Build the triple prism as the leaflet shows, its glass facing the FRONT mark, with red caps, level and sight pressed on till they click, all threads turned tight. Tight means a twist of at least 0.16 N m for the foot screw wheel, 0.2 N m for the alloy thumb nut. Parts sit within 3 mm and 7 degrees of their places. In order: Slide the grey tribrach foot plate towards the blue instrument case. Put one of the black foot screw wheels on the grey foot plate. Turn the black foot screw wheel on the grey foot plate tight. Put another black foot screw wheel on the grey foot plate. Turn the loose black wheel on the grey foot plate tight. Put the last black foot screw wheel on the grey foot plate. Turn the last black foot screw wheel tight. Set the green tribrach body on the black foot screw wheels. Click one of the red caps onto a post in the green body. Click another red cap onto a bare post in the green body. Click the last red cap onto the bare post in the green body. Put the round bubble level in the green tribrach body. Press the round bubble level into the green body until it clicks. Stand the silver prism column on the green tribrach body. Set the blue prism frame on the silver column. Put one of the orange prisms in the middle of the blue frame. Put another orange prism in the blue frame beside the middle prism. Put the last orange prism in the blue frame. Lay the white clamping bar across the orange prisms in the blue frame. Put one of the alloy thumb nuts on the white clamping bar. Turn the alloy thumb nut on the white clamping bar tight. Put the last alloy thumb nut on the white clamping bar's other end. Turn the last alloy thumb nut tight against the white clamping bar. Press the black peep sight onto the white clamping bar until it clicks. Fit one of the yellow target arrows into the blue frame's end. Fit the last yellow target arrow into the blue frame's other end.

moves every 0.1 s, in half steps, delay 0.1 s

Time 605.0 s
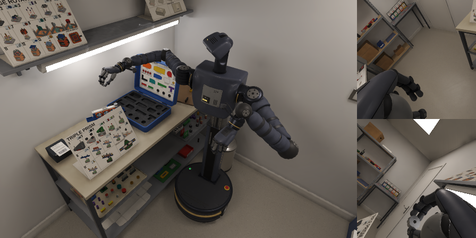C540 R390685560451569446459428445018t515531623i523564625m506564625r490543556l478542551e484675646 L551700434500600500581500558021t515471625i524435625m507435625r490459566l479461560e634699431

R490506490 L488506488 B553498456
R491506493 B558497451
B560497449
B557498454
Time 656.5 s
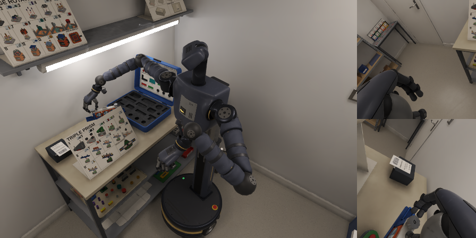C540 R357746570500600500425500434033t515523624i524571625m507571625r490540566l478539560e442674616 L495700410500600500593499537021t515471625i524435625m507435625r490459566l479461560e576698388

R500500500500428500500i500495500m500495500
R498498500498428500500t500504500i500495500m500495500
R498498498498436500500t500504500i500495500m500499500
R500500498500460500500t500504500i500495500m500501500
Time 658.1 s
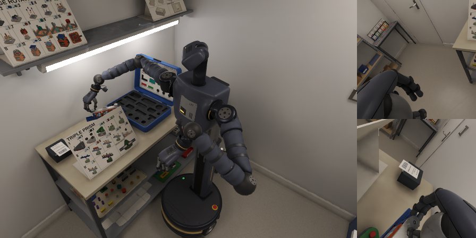C540 R357746570501600500422500438018t515530624i524563625m506563625r490541558l479540553e444674617 L495701410500600500593499537021t515471625i524435625m507435625r490459566l479461560e575699388

R502500498500538500500r500501498l500501498
R500498500500520500500
hold
R500500500500502500500r499502499
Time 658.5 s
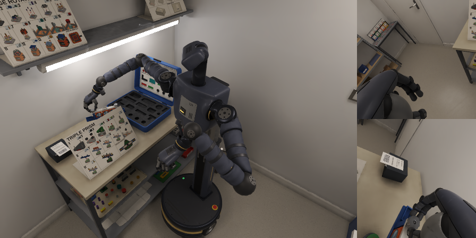C540 R357746570500600500410500456018t514530624i524563625m506563625r490542556l478541551e444673618 L495700410500600500593499537021t515471625i524435625m507435625r490459566l479461560e575699388

hold
hold
hold
hold
R500498500
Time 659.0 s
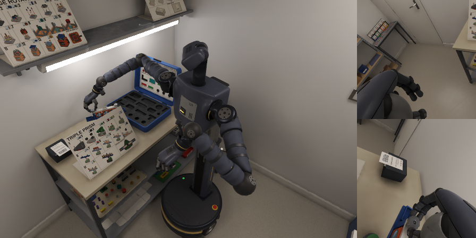C540 R357746570500600500410500457018t514530624i524563625m506563625r490543556l478542551e444673618 L495701410501600500593499537021t515471625i524435625m507435625r490459566l479461560e575699388

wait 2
R502498498500516500500t503521493i499489497m500490496
R502498498500532500500t504532487i498483494m499484493
R502498498500548500500t505533486
R500500498500560500500m499483493
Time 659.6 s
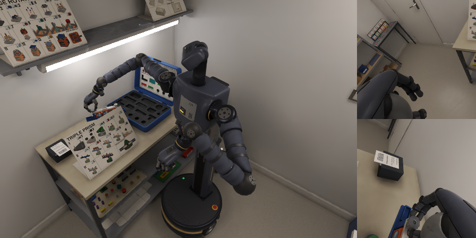C540 R357746570500600500404500471017t514531624i525562625m506563625r490543556l478542551e444672618 L495701410501600500593499537021t515471625i524435625m507435625r490459566l479461560e575699388

R498500498500572500500t505531487m500484493
R498498500502582500500t505529488i496486495m500485493
R498498500502586500500t506527489i497487495m499485493
R498498498500586500500t508525491i497488496m499486494
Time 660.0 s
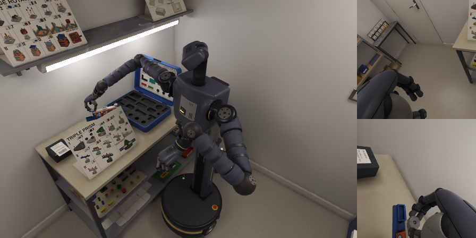C540 R356746570500600500403500525017t511531624i524562625m507563625r490543556l478542551e439674614 L495700410500600500593499537021t515471625i524435625m507435625r490459566l479461560e575699388

R500498498500586500500t509524492i498489497m499487495
R500498500502584498500t510523492i498491497e449518451
R502500502502576498500t509522493i498494498
R502500500500562498500t509521493
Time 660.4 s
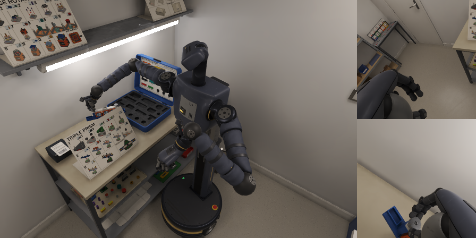C540 R356745570500600500435500576017t512531624i524559625m507565626r490543556l478542551e429678604 L495700410500600500593499537021t515471625i524435625m507435625r490459566l479461560e576698388

R502500500500536498500t509520494i498495498e476504473
R502500500500514498500t510519494
hold
Rt511520493
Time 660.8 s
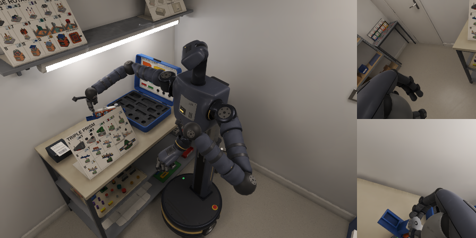C540 R356746570500600500453500588017t511531624i524559625m507565626r490543556l478542551e427678601 L495701409501600500593499537021t515471625i524435625m507435625r490459566l479461560e576698388

Rt509516496i499496499m499489496
Rt503505499i500498500m500496499
Rt500499500i500501500m500501500
Rt500498500i500502500m500502500
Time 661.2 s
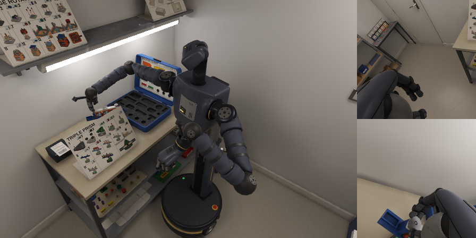C540 R356746570500600500453500588019t510530624i524560625m507566626r490543556l478542551e427678601 L495701410501600500593499537021t515471625i524435625m507435625r490459566l479461560e576698388

Rt500497500i499503500m500503500
Rt501496500i500504500m500504500
Rt503493500i500510500m500506499r500498504l500499504
Ri500511500m500504499l500499503
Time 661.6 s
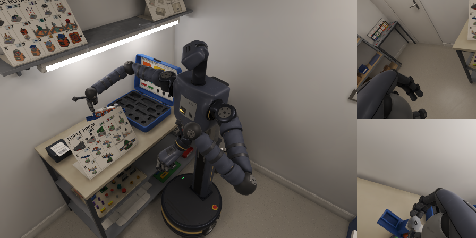C540 R356746570500600500454501589026t511526624i524564625m507569626r490543556l478542551e426679601 L495701410501600500593499537021t515471625i524435625m507435625r490459566l479461560e576698388

Rt503496500i500507500r500498507l501498506
Rt502499500i500501500r500500504l501500503
Rr500500504l500500503
Rm500499500l500500502
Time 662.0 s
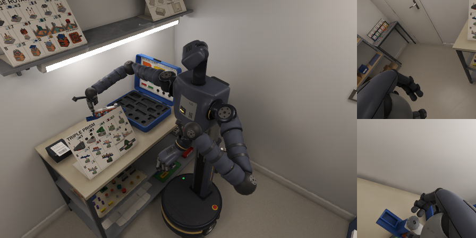C540 R356746570500600500454501589036t514522624i524572625m507573625r490541563l478540557e426679601 L495701410500600500593499537021t515471625i524435625m507435625r490459566l479461560e576698388

Rr500500502
Rr500500502
Rl501500501
R502500500500496500500r500499501
R502500500500472500500r500499501
R502500502500442500500t501503500i500496500m500495500l500499501
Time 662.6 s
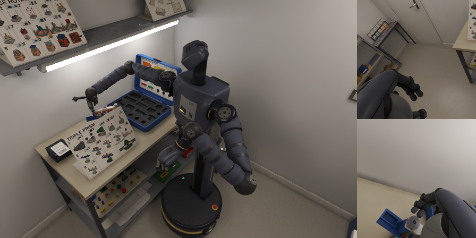C540 R356746570501600500447501584035t514522624i524572625m507572625r490540566l479540559e428678602 L495701409501600500593499537021t515471625i524435625m507435625r490459566l479461560e576698388

R502500502500420500500t501510500i500490500
R504500502500408500500i500493500m500495500
R504498502498412502500t500503500i500495500m500495500e551484551
R502498502498428502500t500498500i499500500m500495500
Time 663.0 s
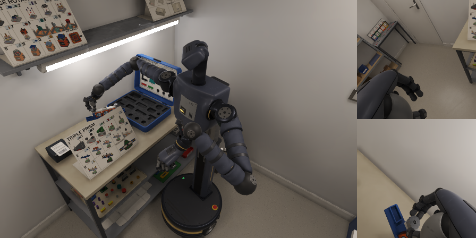C540 R357746570501600500407500538022t516529624i524565626m507566626r490540566l478539560e438674613 L495701410500600500593499537021t515471625i524435625m507435625r490459566l479461560e576698388

R500500502498458500500t499500500i499499500m500499500
R500500500500484500500t501516496i498492498m499494497r500500498l501501498
Rt503531488i498484494m499487493r500500497
Rl501501497
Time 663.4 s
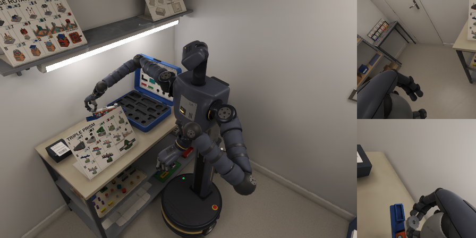C540 R357746570500600500402500519018t515531624i523564625m506563625r490540565l479539558e441674615 L495701410501600500593499537021t515471625i524435625m507435625r490459566l479461560e576699388

Rt503527489i498483494m499487494r500500497l501500497
Rt503526490i497484495r500500497
Rm500488495r500500497l500500498
Rt503524491i497485495r500500497l500500498
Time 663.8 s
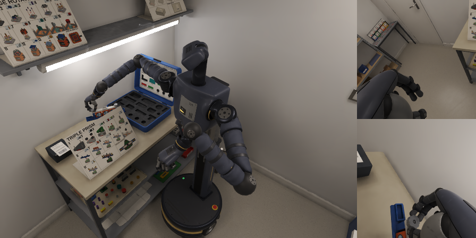C540 R357746571500600500402500520017t515531624i523564625m505562624r490540561l479540555e441674615 L495700410500600500593499537021t515471625i524435625m507435625r490459566l479461560e576699388

Rt502523491i498486495m500490496l500500498
R500500500500504500500t502521492m500490496r500501497l500501498
R500500500500524500500t502520493i498487496m500491496l500501498
R500500500500546500500r500501498l500501498
